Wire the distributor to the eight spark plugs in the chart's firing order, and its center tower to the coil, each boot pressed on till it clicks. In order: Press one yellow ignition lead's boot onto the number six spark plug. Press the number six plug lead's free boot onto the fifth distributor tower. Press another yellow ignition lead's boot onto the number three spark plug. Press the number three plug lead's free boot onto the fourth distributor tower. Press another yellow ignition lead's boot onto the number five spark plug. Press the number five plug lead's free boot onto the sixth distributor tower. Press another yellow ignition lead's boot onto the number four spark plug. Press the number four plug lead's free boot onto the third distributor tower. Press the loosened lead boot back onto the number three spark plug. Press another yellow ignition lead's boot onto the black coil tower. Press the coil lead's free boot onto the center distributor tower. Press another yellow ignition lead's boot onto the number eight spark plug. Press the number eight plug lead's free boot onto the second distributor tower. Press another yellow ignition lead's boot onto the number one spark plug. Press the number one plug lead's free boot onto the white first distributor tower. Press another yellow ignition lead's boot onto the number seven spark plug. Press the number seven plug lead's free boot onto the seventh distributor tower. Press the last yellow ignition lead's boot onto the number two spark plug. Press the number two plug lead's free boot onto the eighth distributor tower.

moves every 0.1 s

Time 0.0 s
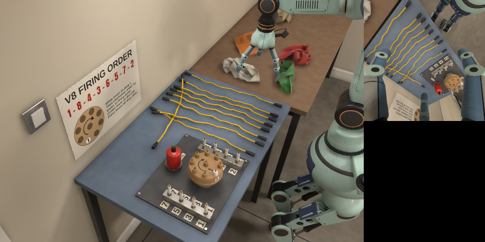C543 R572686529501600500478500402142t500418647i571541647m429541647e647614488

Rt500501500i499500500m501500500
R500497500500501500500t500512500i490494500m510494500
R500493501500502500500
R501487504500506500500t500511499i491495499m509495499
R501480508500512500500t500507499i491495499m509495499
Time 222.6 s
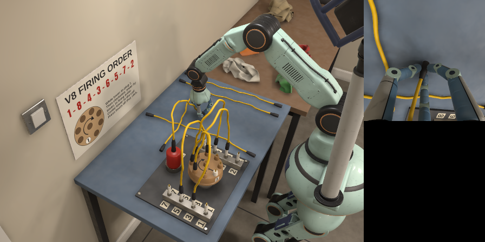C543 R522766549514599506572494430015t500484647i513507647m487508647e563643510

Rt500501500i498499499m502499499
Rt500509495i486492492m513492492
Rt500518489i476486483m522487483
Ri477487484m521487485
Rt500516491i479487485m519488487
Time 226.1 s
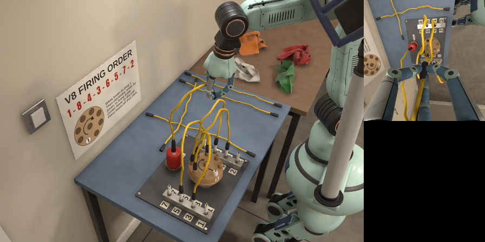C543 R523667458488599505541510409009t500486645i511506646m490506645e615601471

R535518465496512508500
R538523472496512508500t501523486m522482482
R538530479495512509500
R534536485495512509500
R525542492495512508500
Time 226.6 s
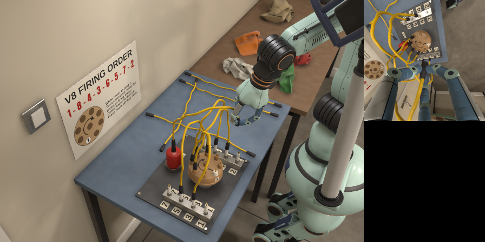C543 R541682443472596504517509402009t500486645i511506646m490506645e634600478

R515546497495512507500
R501548503495512508500
R489547508494511508500
R479545511494511508500
R473542513495510508500
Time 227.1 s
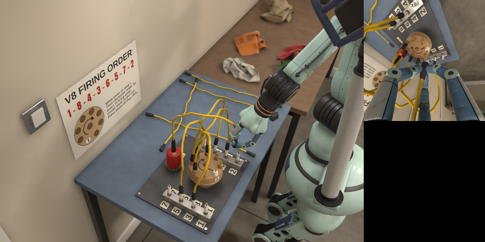C543 R540707445458591503494500400009t500486645i510506646m490506645e628600475

R470536513496508507500
R470531513497506505500
R473526511498503503500
R477520509499502502500
R482514508t501523486i473480476m521482483
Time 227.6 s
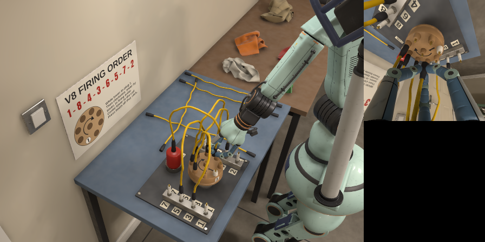C543 R525724451452588502485494401009t500486645i510506646m490506645e607602468

R486510506
R490506504t501521488i476481479m518483486
R494503503t501517491i481484485m512487491
R497501502t501517491
Rt501519490
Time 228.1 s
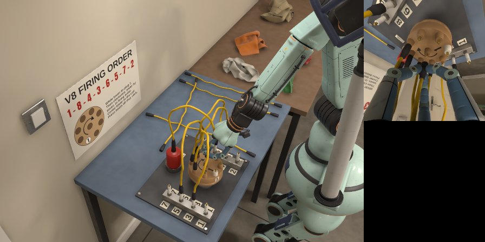C543 R521727453452588502484494401010t500485646i510506646m490506645e601604467

hold
hold
R500500500
hold
hold
R500503500501500498500
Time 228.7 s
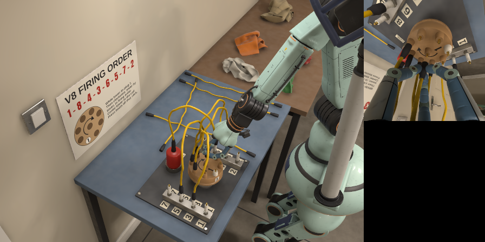C543 R521727453451587502484494401010t500485646i510506646m490505645e601604467

R501505500501500495500
R501506500501500494500t501520489i482484485
R501506500501500495500
R500506499501500497500
R498505499
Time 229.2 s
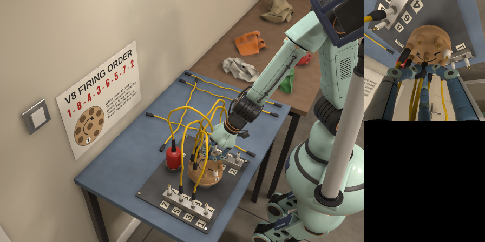C543 R521730453459591504484497401010t500485646i510506646m490505645e597605467

R497504499
R497504499
R497503500i482483485m512488492
R498503500
R499503500
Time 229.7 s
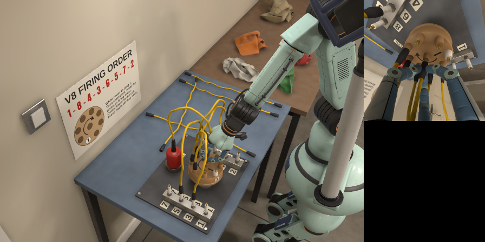C543 R520732453459591504484497401010t500485646i511506646m489506646e595606466

R500504500
R501506500
R501508500t501522486i479482482m515486489
R501510500500499499500t501525484i477481479m518484486
R500511500t501526483i475479476m521483483
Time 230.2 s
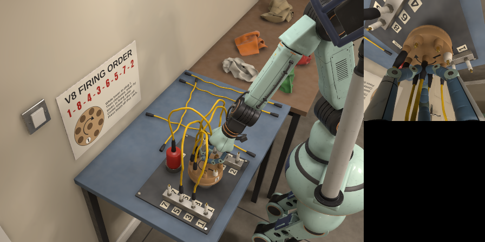C543 R520735453459591504484497401009t500486645i510506645m489505646e593606465

R500510500t501524485m521483484
R500507500t500523487i473484478m528485478
R499504500
R499503500
R499502500
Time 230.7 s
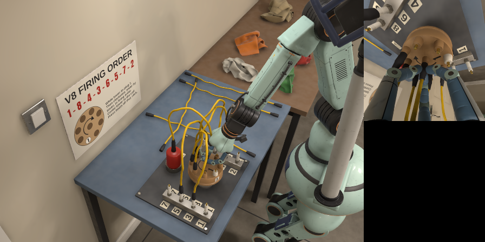C543 R520735453459591504485497401009t500486645i509507645m489506645e592607465

hold
hold
R500500500
R500498500
R500497500
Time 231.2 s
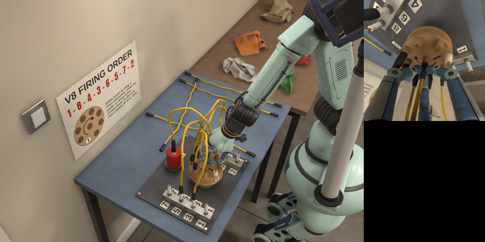C543 R520735453460591504485497401009t500486645i509507646m490506645e593607466

Rt500520488i475484479m524485481
Rt500523486i472482476m527484478
hold
hold
R500500500t500512494i485490490m514491491
R500501500t500499500i499500500m500499500
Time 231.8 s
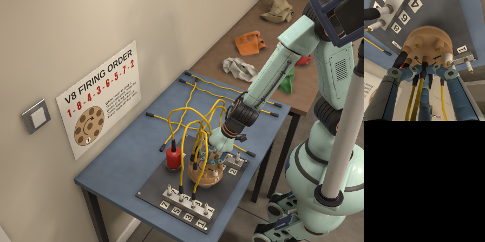C543 R520735453459591504485497401010t500486645i510507646m490506645e592607466

Rt500498500i502501500m498501500
Rt500496500i504502500m497502500
Rt500490500i511506500m490506500
Rt500478500i522512499m479512500
R501499500t500483501i518509501m482510501
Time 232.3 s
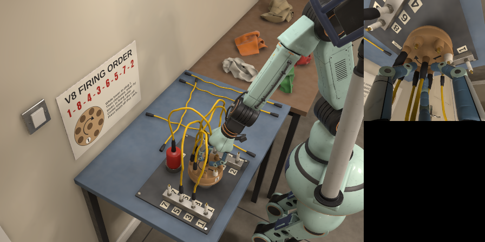C543 R520735453459591504485497401032t500474646i520512646m480512646e592607466

R502497500m489506501
R504494499i504502500m494503500
R508489498i501500500m496502500
R514481497
R520474496
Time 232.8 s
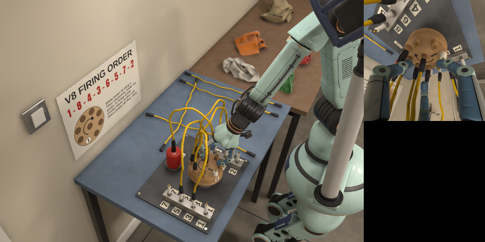C543 R524729452459591504485497401058t500464647i531518647m467519646e600604467

R526467493m501499500
R529461490499499501500
R531460488499496502500
R532459487500493502500
R531459489500490503500m501500500
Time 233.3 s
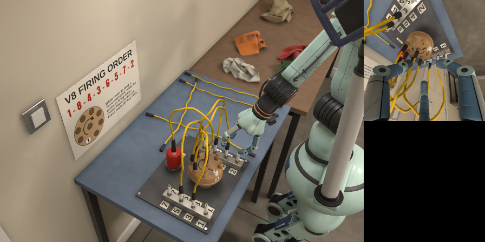C543 R540709447456590501490496401057t500464647i531518647m468518646e629600475

R530458492501487505500
R528459500503485506500
R525459509504483507500
R518463520507483507500
R512467531512484506500
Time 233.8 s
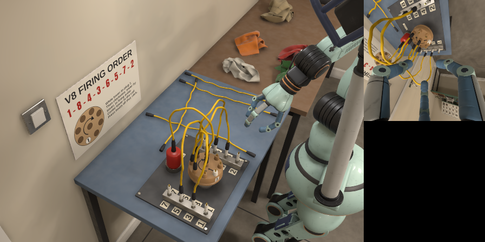C543 R554685451446584493522506403056t500464647i531518647m469518646e661609490

R505474538516484504500
R498480543519483502500
R493487544522482499500
R491492543523481497500
R489495541522480495500
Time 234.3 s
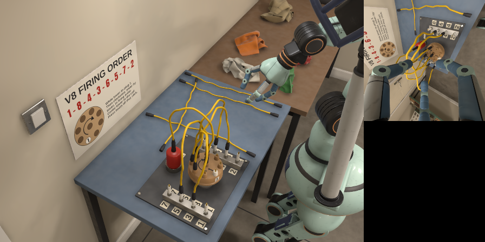C543 R553677473447585505554538425056t500464647i531518647m469518646e672611473

R488498537521480494500
R487500537518482493500
R485502539515486493500
R482505541511493493500
R479507543507500494500
